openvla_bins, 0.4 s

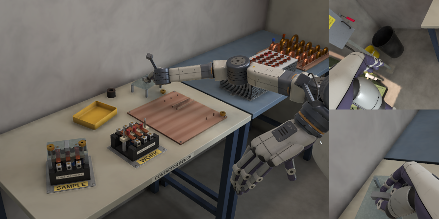R -82 -146 1896, -65 27 71, 58 -43 69, 3, tips 15 34 124, 16 60 124, 6 44 73, -10 40 65, -21 39 59. L 197 137 784, -3 86 51, 99 -6 16, 96, tips 15 12 123, 21 -106 124, 4 -106 125, -13 -107 122, -28 -104 102. Base. Camera 904, 3 -86 -51

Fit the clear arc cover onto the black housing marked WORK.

128 128 128 128 128 128 0 128 133 127 129 124 127 128 128 128 128 128 129 128 127 127 128 128 128 128 128 128 255 128 128 128 128 128 128 128 128 128 128 128 128 128 128 128 128 128 128
